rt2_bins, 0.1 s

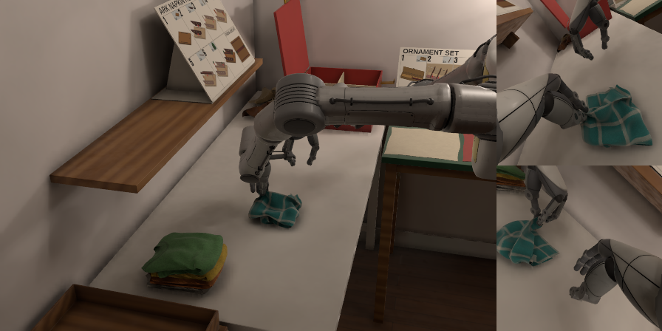R 626 -153 103, 3 1 -100, 96 28 3, 35, tips 14 26 134, 25 76 136, 7 76 135, -11 76 131. L 682 34 90, 2 -3 -100, -40 92 -3, 0, tips 17 -43 134, 27 -55 136, 6 -52 135, -11 -51 131. Base. Camera 125 1362 888, 37 -82 -45, -92 -39 -4

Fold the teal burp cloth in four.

0 128 128 128 128 128 128 171 128 128 128 128 128 128 128 128 128 128 128 128 128 136 131 128 128 141 255 128 128 128 128 128 128 128 128 128 128 128 128 128 128 128
